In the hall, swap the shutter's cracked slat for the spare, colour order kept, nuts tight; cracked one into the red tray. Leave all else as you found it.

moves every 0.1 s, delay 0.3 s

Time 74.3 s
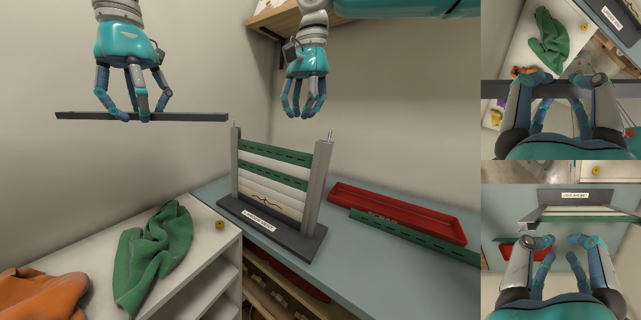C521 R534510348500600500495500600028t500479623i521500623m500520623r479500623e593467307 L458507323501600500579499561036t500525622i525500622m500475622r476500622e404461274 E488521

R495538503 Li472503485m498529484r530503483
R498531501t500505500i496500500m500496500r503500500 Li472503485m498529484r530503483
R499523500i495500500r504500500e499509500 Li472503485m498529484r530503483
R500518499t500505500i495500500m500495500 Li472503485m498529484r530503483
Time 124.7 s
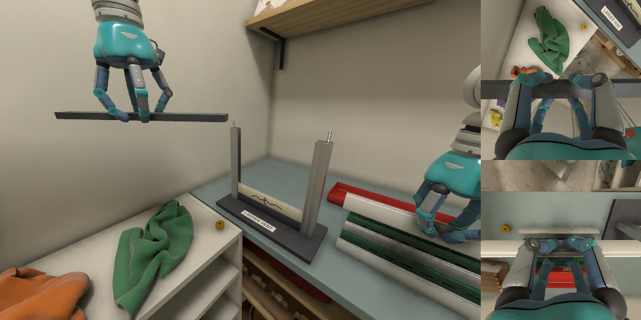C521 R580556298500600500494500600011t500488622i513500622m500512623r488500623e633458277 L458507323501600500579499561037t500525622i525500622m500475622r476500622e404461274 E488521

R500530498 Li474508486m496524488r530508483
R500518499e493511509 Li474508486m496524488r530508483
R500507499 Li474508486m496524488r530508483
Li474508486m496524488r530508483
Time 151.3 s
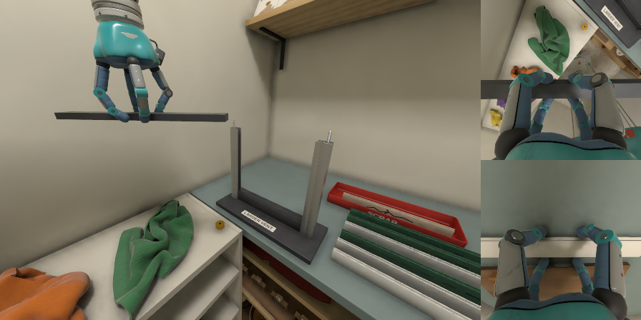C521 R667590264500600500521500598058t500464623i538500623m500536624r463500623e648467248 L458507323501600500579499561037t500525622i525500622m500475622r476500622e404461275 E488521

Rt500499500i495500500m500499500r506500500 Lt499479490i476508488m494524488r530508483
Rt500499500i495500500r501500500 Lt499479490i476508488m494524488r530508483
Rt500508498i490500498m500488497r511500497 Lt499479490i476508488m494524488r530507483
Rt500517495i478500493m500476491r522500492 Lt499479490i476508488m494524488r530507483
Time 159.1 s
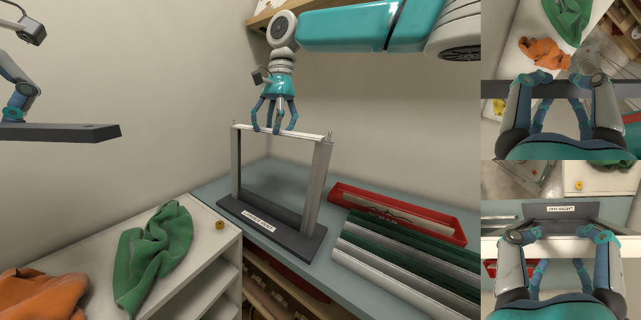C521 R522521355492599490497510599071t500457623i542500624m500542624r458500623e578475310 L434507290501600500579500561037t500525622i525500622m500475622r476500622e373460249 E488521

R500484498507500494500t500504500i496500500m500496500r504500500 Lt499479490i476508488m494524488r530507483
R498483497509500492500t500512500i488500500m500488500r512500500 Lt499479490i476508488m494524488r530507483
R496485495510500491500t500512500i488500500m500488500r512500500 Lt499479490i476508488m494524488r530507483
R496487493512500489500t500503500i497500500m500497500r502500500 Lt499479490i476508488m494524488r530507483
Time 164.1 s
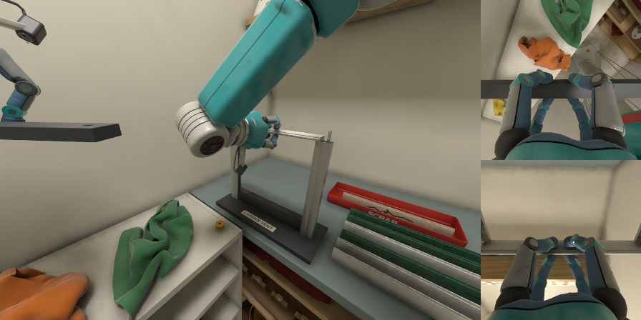C521 R521521353566514574453431555018t500484623i515500623m500515623r485500624e538462302 L434506290501600500579500561037t500525622i525500622m500475622r476500622e373460249 E488521

Rt500519489i474500482m500474482r528500482 Lt499479490i476508488m494524488r530507483
R500498499r527500482 Lt499479490i476508488m494524488r530507483
R500492499i476500484 Lt499479490i476508488m494524488r530507483
R500484499 Lt499479490i476508488m494524488r530507483
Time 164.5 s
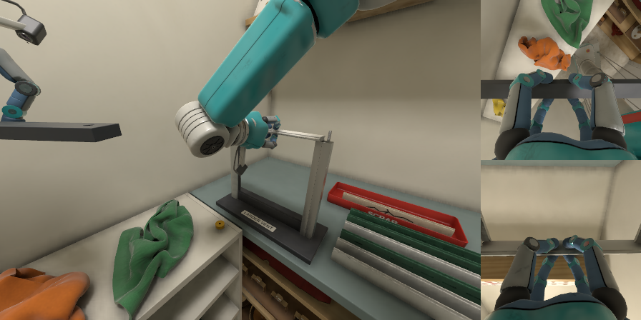C521 R521521353566514574453431555012t500487622i512500622m500513622r487500622e538462302 L434506290501600500579500561037t500525622i525500622m500475622r476500622e373460249 E488521

R500480499499500501500 Lt499479490i476508488m494524488r530507483
R500482499498500503500 Lt499479490i476508488m494524488r530507483
R500486499493500507500e510481500 Lt499479490i476508488m494524488r530507483
R501490500489500510500 Lt499479490i476508488m494524488r530507483
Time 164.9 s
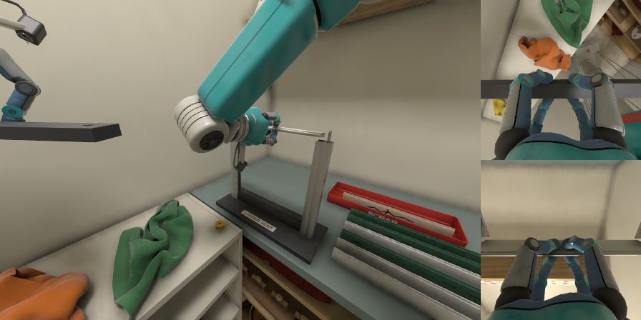C521 R521518353566514574453431555012t500488622i512500622m500513622r488500622e538460301 L434507290501600500579500561037t500525622i525500622m500475622r476500622e373460249 E488521

R501491500487500512500 Lt499479490i476508488m494524488r530507483
R502492500486500513500 Lt499479490i476508488m494524488r530507483
R502492500486500513500 Lt499479490i476508488m494524488r530507483
R501492500487500513500 Li476508487m494524488r530507483
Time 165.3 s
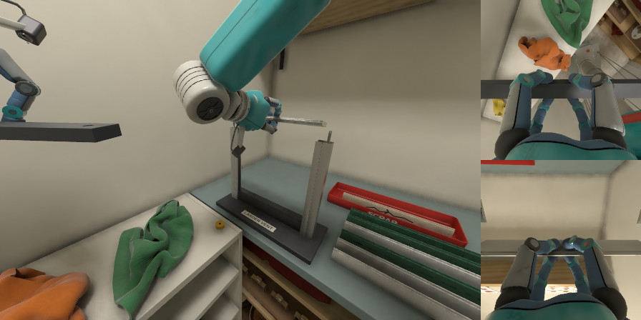C521 R521512354563530571461433563012t500488622i512500622m500513622r488500622e546451302 L434507290501600500579499561037t500525622i525500622m500475622r476500622e373460249 E488521

R501493501487500513500 Li476508487m494524488r530507483
R501493501487500512500 Lt499479490i476508488m494524488r530507483
R502493501487500512500 Lt499479490i476508488m494524488r530507483
R502493500486500513500 Lt499479490i476508488m494524488r530507483
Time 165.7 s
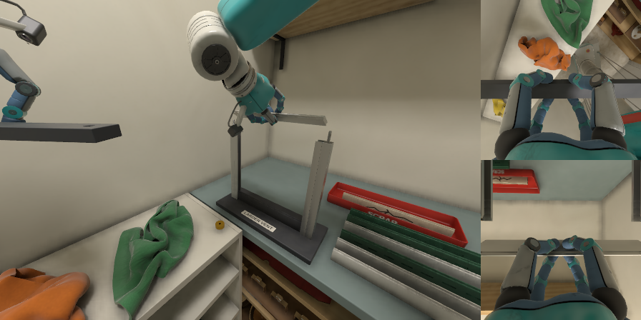C521 R521510354555557562473442577012t500488622i512500622m500513622r488500622e556446304 L434507290501600500579500561037t500525622i525500622m500475622r476500622e373460249 E488521

R502493500486500513500 Lt499479490i476508488m494524488r530507483
R502493501487500512500 Lt499479490i476508488m494524488r530507483
R502493501487500512500e515500501 Lt499479490i476508488m494524488r530507483
R502493501487500512500 Lt499479490i476508488m494524488r530507483
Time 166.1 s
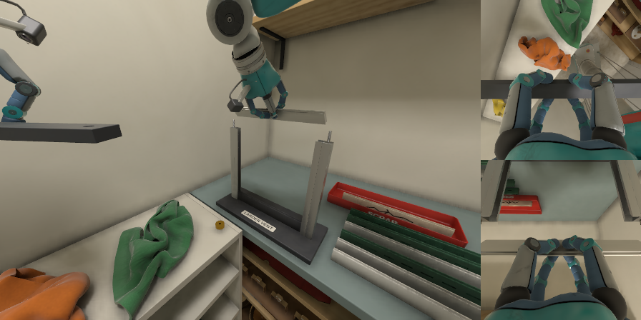C521 R521509354544575549482453587012t500488622i512500622m500513622r488500622e564445304 L434507290501600500579500561037t500525622i525500622m500475622r476500622e373460249 E488521

R502493501487500513500 Lt499479490i476508488m494524488r530507483
R503494501486500513500 Lt499479490i476508488m494524488r530507483
R502494501486500512500 Lt499479490i476508488m494524488r530507483
R502494501487500512500t500516490m499474482 Lt499479490i476508488m494524488r530507483
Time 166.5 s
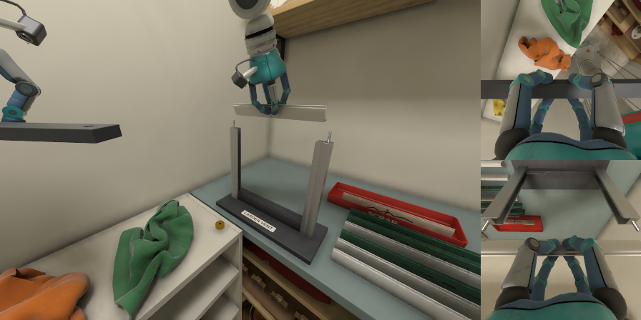C521 R521507355529590532490470595012t500488622i512500622m500513622r488500622e571445305 L434507290501600500579499561037t500525622i525500622m500475622r476500622e373460249 E488521

R502494501487500512500 Lt499479490i476508488m494524488r530507483
R503494501488500511500 Lt499479490i476508488m494524488r530507483
R501496500493500507500 Lt499479490i476508488m494524488r530507483
Lt499479490i476508488m494524488r530507483
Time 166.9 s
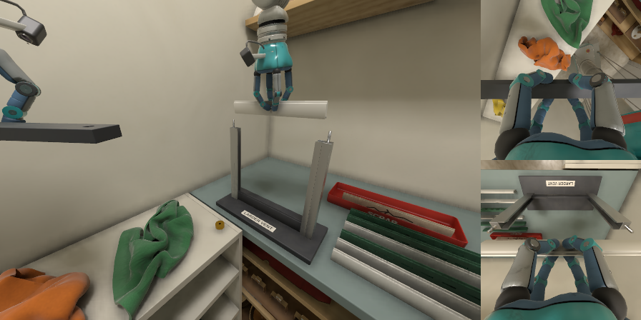C521 R522505355510599512494489599012t500488622i512500622m500513622r488500622e576449306 L434507290501600500579500561037t500525622i525500622m500475622r476500622e373460249 E488521

Lt499479490i476508488m494524488r530507483
R501498498500500500500m499474481 Lt499479490i476508488m494524488r530507483
Rm499474481 Lt499479490i476508488m494524488r530507483
Rm499474481 Lt499479490i476508488m494524488r530507483
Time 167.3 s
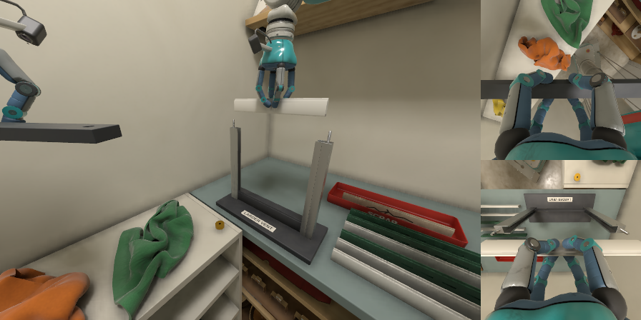C521 R522504355500600500495500600012t500488622i512500622m500513622r488500622e577452307 L434507290501600500579500561037t500525622i525500622m500475622r476500622e373460249 E488521

R500499499m499474481 Lt499479490i476508488m494524488r530507483
R499499499m499474481e496490497 Lt499479490i476508488m494524488r530507483
Rm499474481e494482495 Lt499479490i476508488m494524488r530507483
R499497498m499474481e493480494 Lt499479490i476508488m494524488r530507483
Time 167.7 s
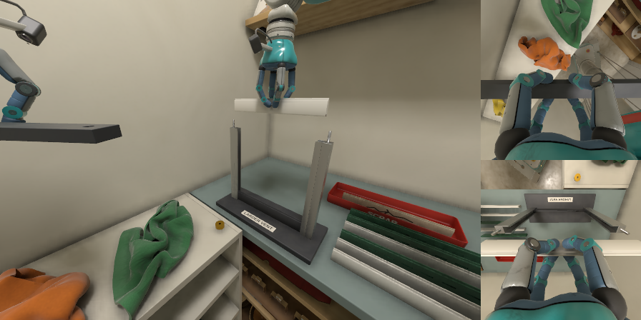C521 R522504355499600500495500600012t500488622i512500622m500513622r488500622e578452307 L434507290501600500579500561037t500525622i525500622m500475622r476500622e373460249 E488521

Rm499474481e492482494 Lt499479490i476508488m494524488r530507483
Rm499474481e491483494 Lt499479490i476507488m494524488r530507483
Rm498474481e490483493 Lt499479490i476507488m494524488r530507483
R500499499m498474481e488484493 Lt499479490i476507488m494524488r530507483
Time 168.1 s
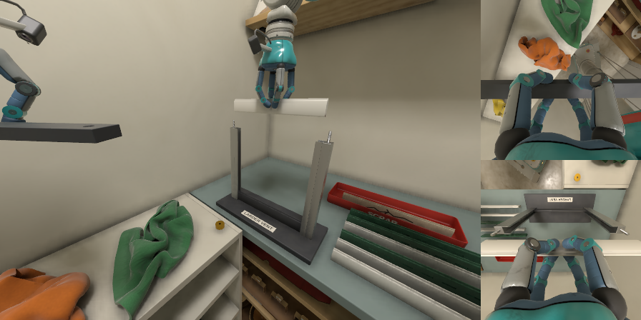C521 R522504355500600500495500600012t500488622i512500622m500513622r488500622e576446305 L434507290501600500579499561037t500525622i525500622m500475622r476500622e373460249 E488521

R500499498m498474481e487485493 Lt499479490i476507488m494524488r530507483
R500498498m498474481e487486494 Lt499479490i476507488m494524488r530507483
Rm498474481e486487493 Lt499479490i476507488m494524488r530507483
R500498499m498474481 Lt499479490i476507488m494524488r530507483
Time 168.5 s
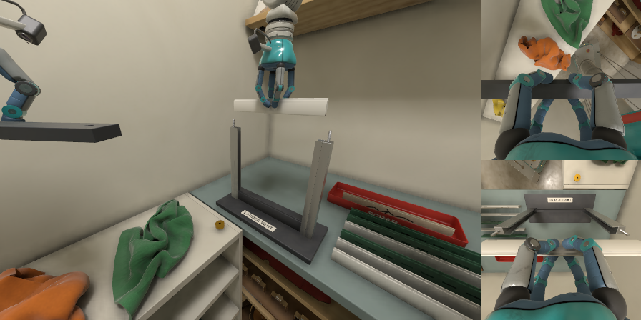C521 R522504355500600500495500600012t500488622i512500622m500513622r488500622e570436301 L434506290501600500579500561037t500525622i525500622m500475622r476500622e373460249 E488521

Rm498474481e495497498 Lt499479490i476507488m494524488r530507483
Ri477500485m498474481 Lt499479490i476507488m494524488r530507483
Rm498474481 Lt499479490i476507488m494524488r530507483
Rm498474481 Lt499479490i476507488m494524488r530507483
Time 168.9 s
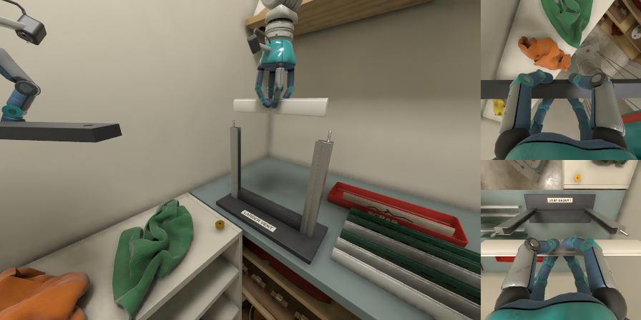C521 R522504355500600500495500600012t500488622i512500622m500513622r488500622e566433299 L434506290501600500579500561037t500525622i525500622m500475622r476500622e374460249 E488521

Rm498474481 Lt499479490i476507488m494524488r530507483
R503501497499499499500m498474481 Lt499479490i476507488m494524488r530507483
R505503495498499498500m498474481 Lt499479490i476507488m494524488r530507483
R504510495m498474481e506507505 Lt499479490i476507488m493524488r530507483
R502518497499500499500t499516491m498474481e508513507 Lt499479490i476507488m493524488r530507483
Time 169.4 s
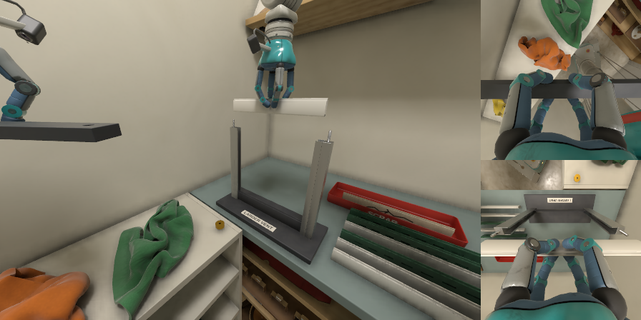C521 R522504355501600500494500600012t500488622i512500622m500513622r488500622e566433299 L434506290501600500579500561037t500525622i525500622m500475622r476500622e373460249 E488521

R501519499m498474481e506515508 Lt499479490i476507488m493524488r530507483
R500514499m498474481 Lt499479490i476507488m493524488r530507483
R500507499m498474481 Lt499479490i476507488m493524488r530507483
Rm498474481 Lt499479490i476507488m493524488r530507483
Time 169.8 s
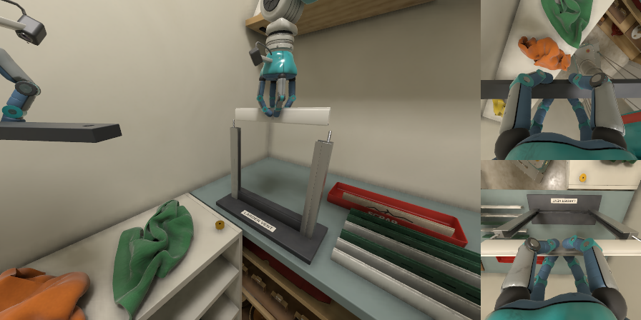C521 R523511354502600498494502600012t500488622i512500622m500513622r488500622e568436301 L434507290501600500579499561037t500525622i525500622m500475622r476500622e373460249 E488521

Rm498474481 Lt499479490i476507488m493524488r530507483
Rm498474481 Lt499479490i476507488m493524488r530507483
Rm498474481 Lt499479490i476507488m493524488r530507483
Rm498474481 Lt499479490i476507488m493524488r530507483
Rm498474481 Lt499479490i476507488m493524488r530507483
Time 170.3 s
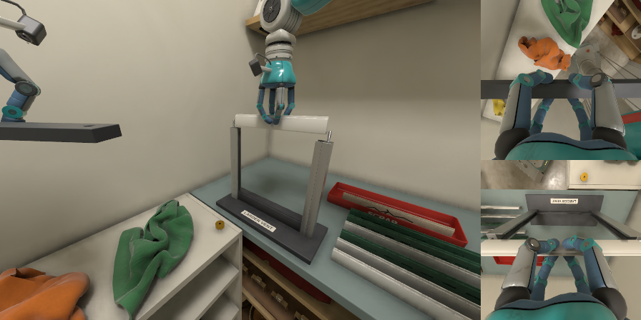C521 R523514354502600498494502600012t500488622i512500622m500513622r488500622e568439302 L434507290501600500579500561037t500525622i525500622m500475622r476500622e373460249 E488521

R500501500t499516490m498474480 Lt499479490i476507488m493524488r530507483
R500505501t499516490m498474480e502508504 Lt499479490i476507488m493524488r530507483
R500507502t499516490i477501485m498474480e503511505 Lt499479490i476507488m493524488r530507483
R500506502i477501485m498474480e502510504 Lt499479490i476507488m493524488r530507483
R500508500i477501485m498474480 Lt499479490i476507488m493524488r530507483
R500510498501500501500i477501485m498474480r527501481 Lt499479490i476507488m493524488r530507483
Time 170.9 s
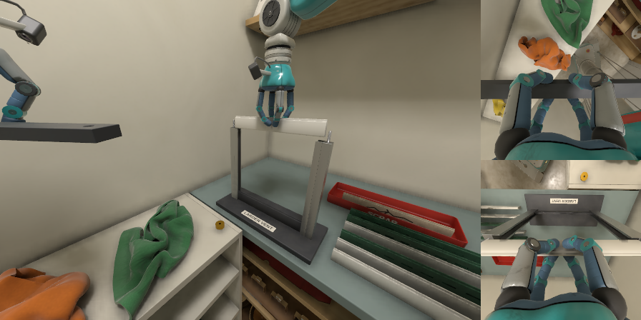C521 R523516354502600498494503600012t500488622i512500622m500513622r488500622e569440303 L434507290501600500579499561037t500525622i525500622m500475622r476500622e373460249 E488521

R501515498502500502500i477501485m498474480r527501481 Lt499479490i476507488m493524488r530507483
R502520498502500503500i477501485m498474480r527501481 Lt499479490i476507488m493524488r530507483
R501529498i477501485m498474480r527501481 Lt499479490i476507488m493524488r530507483
R500538499501500500500i477501485m497474480r527501481e496518506 Lt499479490i476507488m493524488r530507483
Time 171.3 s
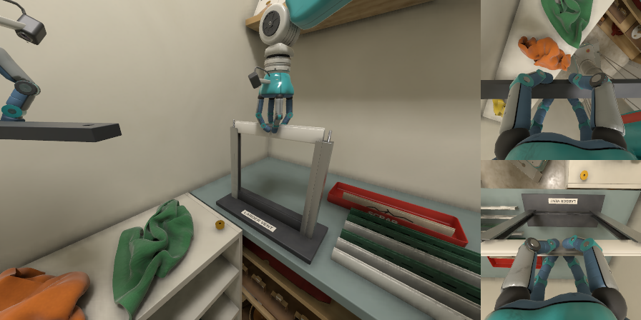C521 R523520355501600499494502600012t500488622i512500622m500513622r488500622e570443304 L434506290501600500579500561037t500525622i525500622m500475622r476500622e374460249 E488521

R500544499i477501485m497474480r527501481e492522507 Lt499479490i476507488m493524488r530507483
R500547499i477501485m497474480r527501481e493527507 Lt499479490i476507488m493524488r530507483
R501547500i477501485m497474480r527501481e493531507 Lt499479490i477507488m493524488r530507483
R501547500i477501485m497474480r527501481e493532505 Lt499479490i477507488m493524488r530507483
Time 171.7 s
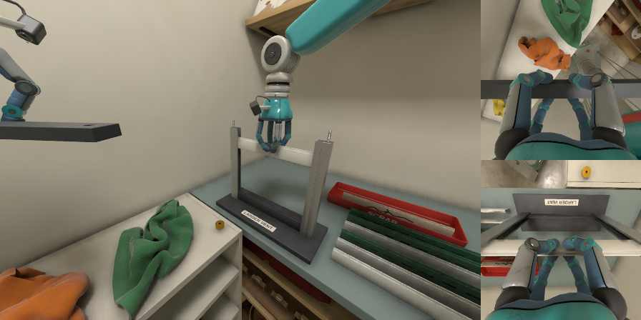C521 R523536354499600500494500600012t500488622i513500622m500513622r488500622e570449306 L434506290501600500579499561037t500525622i525500622m500475622r476500622e373460249 E488521

R501546499i477501485m497474480r527501481e491532504 Lt499479490i477507488m493524488r530507483
R501544499500501500500i477501485m497474480r527501481 Lt499479490i476507488m493524488r530507483
R501535499i477501485m497474480r527501481 Lt499479490i476507488m493524488r530507483
R501525499i477501485m497474480 Lt499479490i477507488m493524488r530507483
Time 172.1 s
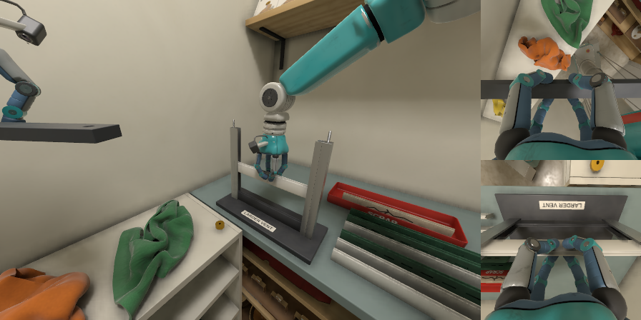C521 R523557354499600500493500600012t500488622i513500622m500513622r488500622e567462309 L434507290501600500579500561037t500525622i525500622m500475622r476500622e373460249 E488521

R501515500i477501485m497474480 Lt499479490i477507488m493524488r530507483
R501511499i477501485m497474480 Lt499479490i477507488m493524488r530507483
R501505499i477501485m497474480 Lt499479490i477507488m493524488r530507483
Ri477501485m497474480 Lt499479490i477507488m493524488r530507483
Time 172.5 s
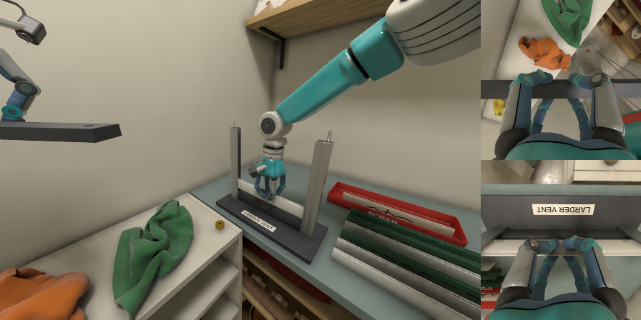C521 R523572354499600500494500600012t500488622i513500622m500513622r488500622e564475310 L434506290501600500579500561037t500525622i525500622m500475622r476500622e373460249 E488521

Rt499516491i477501485m497474481r526501482 Lt499479490i477507488m493524488r530507483
Ri477501485m497474480 Lt499479490i477507488m493524488r530507483
Rt499514492i480501488m498477484r523501485 Lt499479490i477507488m493524488r530507483
Rt500506497i491500496m499490495r510500495 Lt499479490i477507488m493524488r530507483
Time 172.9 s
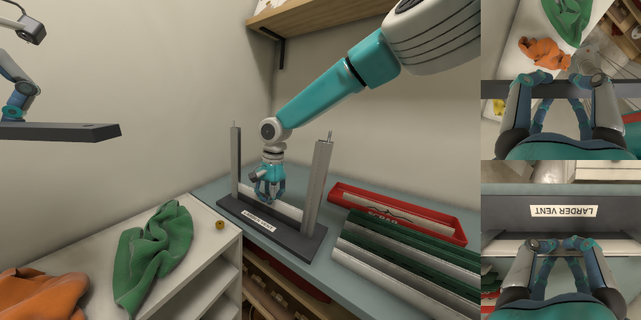C521 R523574354499600500494500600013t500487622i513500622m500514622r487500623e564477310 L434506290501600500579500561037t500525622i525500622m500475622r476500622e373460249 E488521

Rt500499500i501500500m500501500r499500500 Lt499479490i477507488m493524488r530507483
Rt500498500i502500500m500502500r498500500 Lt499479490i477507488m493524488r530507483
Rt500497500i503500500m500503500r497500500 Lt499479490i477507488m493524488r530507483
Rt500496500i503500500m500503500r496500500 Lt499479490i477507488m493524488r530507483
R500498500i503500500m500503500 Lt499479490i477507488m493524488r530507483
R500491500i503500500 Lt499479490i477507488m493524488r530507483
R500482499 Lt499479490i477507488m493524488r530507483
R501468497e506472500 Lt499479490i477507488m493524488r530507483e500500500
R503456495r498500500 Lt499479490i477507488m493524488r530507483
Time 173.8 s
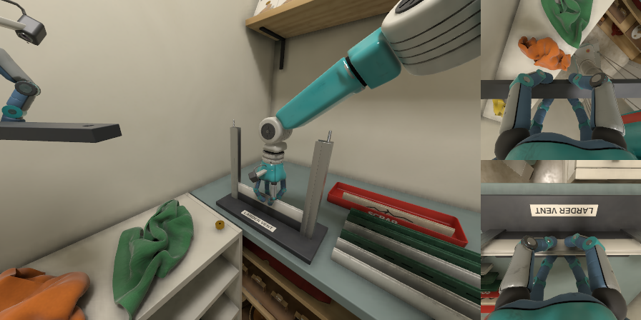C521 R523574354499600500494500600021t500482623i517500622m500517622r483500623e564477310 L434506290501600500579500561037t500525622i525500622m500475622r476500622e373460249 E488521

R504448494t500499500m500502500 Lt499479490i477507488m493524488r530507483
R505446493t500498501i501500501m500502501r498500500 Lt499479490i477507488m493524488r530507483
R506446493e514461492 Lt499479490i477507488m493524488r530507483
R505445493i502500501r499500500e512461489 Lt499479490i477507488m493524488r530507483
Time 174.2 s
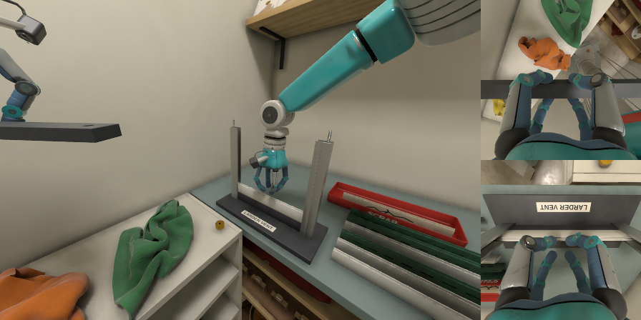C521 R524559353499600500494500600023t500482623i519500622m500518622r481500623e568462309 L434506290501600500579500561037t500525622i525500622m500475622r476500622e374460249 E488521

R505445492t500499500i501500500m500501500e513465488 Lt499479490i477507488m493524488r530507483
R506445492e514468487 Lt499479490i477507488m493524488r530507483
R509449491e516471486 Lt499479490i477507488m493524488r530507483
R512454488500499500500e518473485 Lt499479490i477507488m493524488r530507483
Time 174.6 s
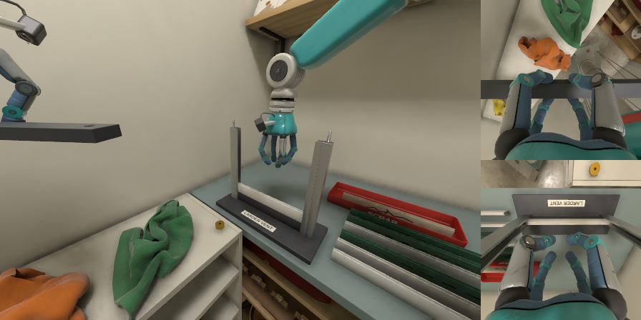C521 R526538351499600500494500600027t500480623i520500623m500520623r480500623e573449306 L434507290501600500579500561037t500525622i525500622m500475622r476500622e373460249 E488521

R518465482e524477484 Lt499479490i477507488m493524488r530507483
R525475476e530479482 Lt499479490i477507488m493524488r530507483
R533485470e535482479 Lt499479490i477507488m493524488r530507483
R537493465e542488477 Lt499479490i477507488m493524488r530507483
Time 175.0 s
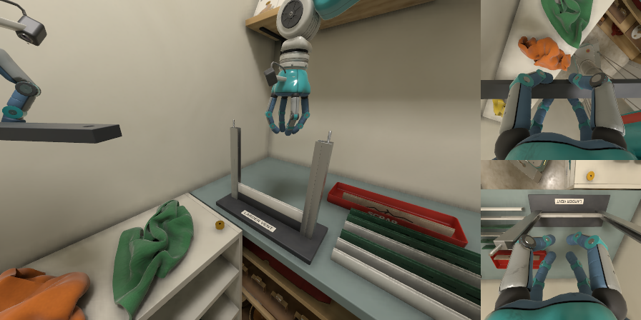C521 R530517348499600500494500600028t500479623i521500623m500521623r480500623e580436300 L434507290501600500579500561037t500525622i525500622m500475622r476500622e373460249 E488521

R538499464e547499479 Lt499479490i477507488m493524488r530507483
R538503466 Lt499479490i477507488m493524488r530507483
R535511470e541510482 Lt499479490i477507488m493524488r530507483
R531519474e534515486 Lt499479490i477507488m493524488r530507483
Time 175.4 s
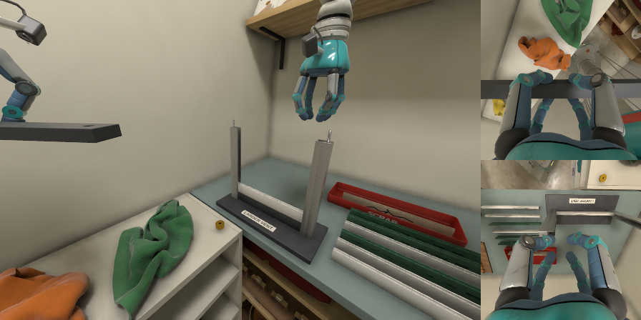C521 R545509334499600500494500600028t500479623i521500623m500521623r480500623e601428289 L434506290501600500579500561037t500525622i525500622m500475622r476500622e373460249 E488521

R527528480500501499500e527518491 Lt499479490i477507488m493524488r530507483
R523535485e521523497 Lt499479490i477507488m493524488r530507483
R520543488 Lt499479490i477507488m493524488r530507483
R519547491e512526505 Lt499479490i477507488m493524488r530507483
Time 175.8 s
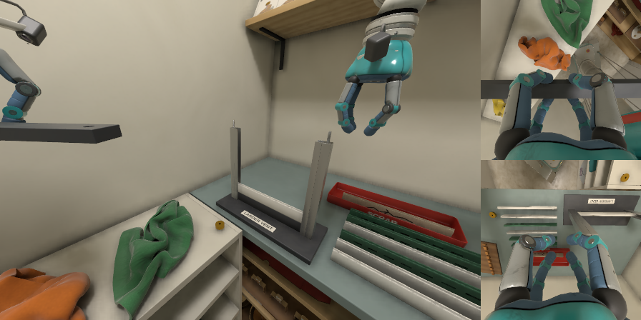C521 R559515322499600500494500600028t500479623i521500623m500521623r480500623e614432283 L434507290501600500579499561037t500525622i525500622m500475622r476500622e373460249 E488521

R518548491e509526506 Lt499479490i477507488m493524488r530507483
R517549490 Lt499479490i477507488m493524488r530507483
R516547486e507526505 Lt499479490i477507489m493524488r530507483
R515544481e508527503 Lt499479490i477507489m493524488r530507483
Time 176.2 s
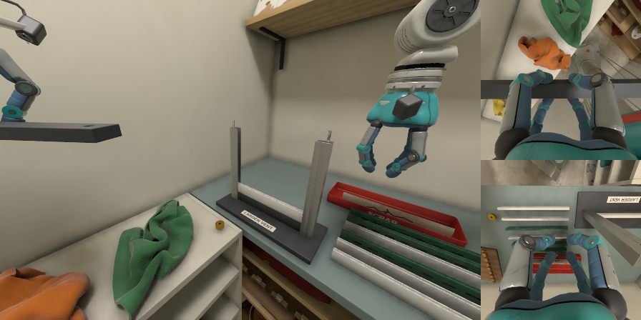C521 R569536317500600500495500600028t500479623i521500623m500521623r480500623e623445283 L434507290501600500579499561037t500525622i525500622m500475622r476500622e373460249 E488521

R515541475 Lt499479490i477507488m493524488r530507483
R513539469 Lt499479490i477507488m493524488r530507483
R511538469500500499500e509528499 Lt499479490i477507488m493524488r530507483
R510537473 Lt499479490i477507489m493524488r530507483
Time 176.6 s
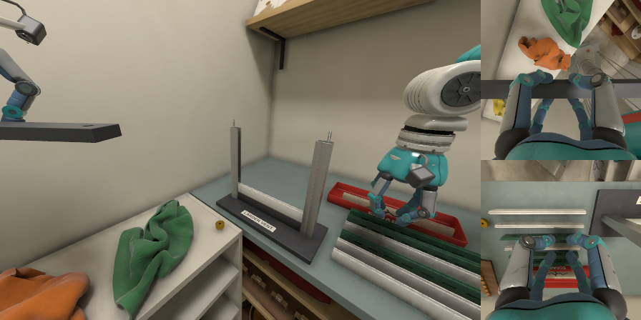C521 R576557310499600500494500600028t500479623i521500623m500521623r480500623e626456285 L434507290501600500579500561037t500525622i525500622m500475622r476500622e373460249 E488521

R507531483 Lt499479490i477507489m493524488r530507483
R503522492 Lt499479490i477507489m493524488r530507483
R501512498 Lt499479490i477507488m493524488r530507483
R500503499 Lt499479490i477507488m493524488r530507483
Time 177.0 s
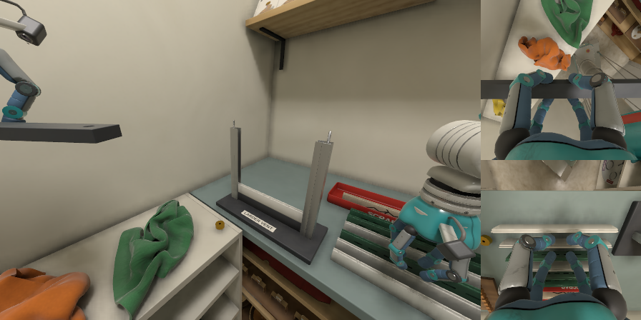C521 R580574297500600499494501600028t500479623i521500623m500521623r480500623e628467285 L434507290501600500579499561037t500525622i525500622m500475622r476500622e373460249 E488521

Lt499479490i477507489m493524488r530507483
Lt499479490i477507489m493524488r530507483
Lt499479490i477507489m493524488r530507483
Lt499479490i477507489m493524488r530507483
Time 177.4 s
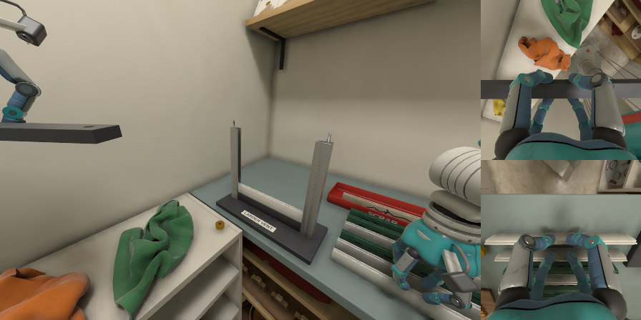C521 R581579296500600499494500600028t500479623i521500623m500521623r480500623e628469286 L434507290501600500579500561037t500525622i525500622m500475622r476500622e373460249 E488521

Lt499479490i477507489m493524488r530507483
R501503500 Lt499479490i477507489m493524488r530507483
R502507500 Lt499479490i477507488m493524488r530507483
R502509500 Lt499479490i477507488m493524488r530507483
R501511499t500503500i498500500m500498500r502500500 Lt499479490i477507489m493524488r530507483
R500511499t500505500i496500500m500495500r505500500 Lt499479490i477507489m493524488r530507483
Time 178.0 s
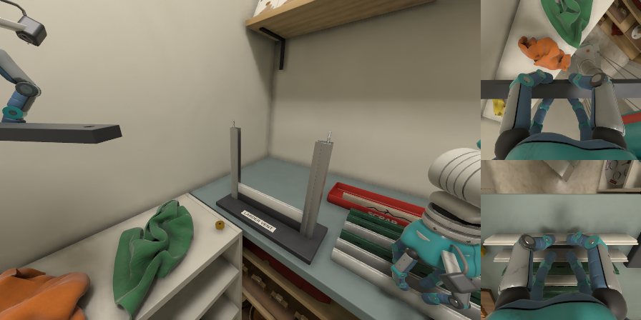C521 R581580296500600500494500600028t500479623i521500623m500521623r480500623e628470286 L434507290501600500579500561037t500525622i525500622m500475622r476500622e373460249 E488521

R500509500t500505500i496500500 Lt499479490i477507489m493524488r530507483
R500505499t500505500i495500500m500495500r505500500 Lt499479490i477507489m493524488r530507483
Rt500505500i495500500m500495500r505500500 Lt499479490i477507489m493524488r530507483
Rt500503500i495500500m500495500r505500500 Lt499479490i477507489m493524488r530507483
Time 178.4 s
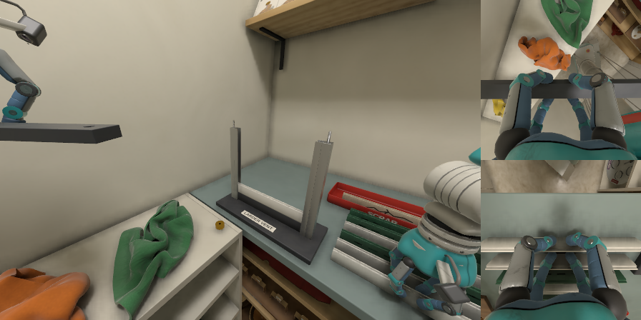C521 R581585296500600499494501600022t500483623i519500623m500518623r482500623e626473288 L434507290501600500579500561037t500525622i525500622m500475622r476500622e373460249 E488521

Rt500500499i495500500m500499500r500500499 Lt499479490i477507489m493524488r530507483
Rt500507496i492500495m500491495r509500495 Lt499479490i477507489m493524488r530507483
Rt500515491i482500488m500481488r520500488 Lt499479490i477507489m493524488r530507483
Rt500521488i474500481m500472481r528500481 Lt499479490i477507489m493524488r530507483
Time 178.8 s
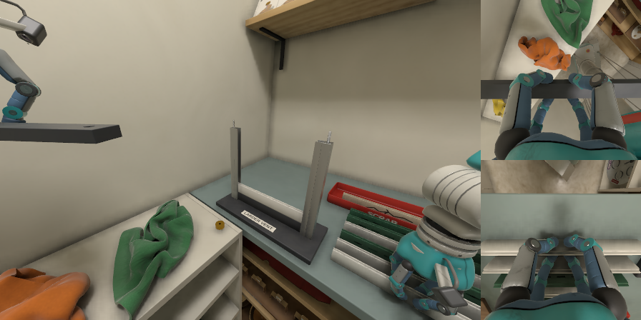C521 R581586296500600500494500600016t500485624i515500624m500515624r485500624e626475288 L434507290501600500579500561037t500525622i525500622m500475622r476500622e373460249 E488521

R500492500 Lt499479490i477507489m493524488r530507483
R500482499 Lt499479490i477507489m493524488r530507483
R500468499t500518489e507477491 Lt499479490i477507489m493524488r530507483
R500457499e510468486 Lt499479490i477507489m493524488r530507483
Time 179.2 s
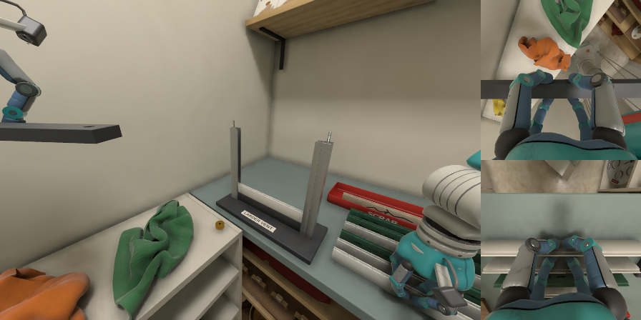C521 R581586296500600499494501600011t500488622i512500622m500513622r487500622e626475288 L434507290501600500579500561037t500525622i525500622m500475622r476500622e373460249 E488521

R500449500 Lt499479490i477507489m493524488r530507483
R500446501 Lt499479490i477507489m493524488r530507483
R500445502499500499500 Lt499479490i477507489m493524488r530507483
R500445502 Lt499479490i477507489m493524488r530507483
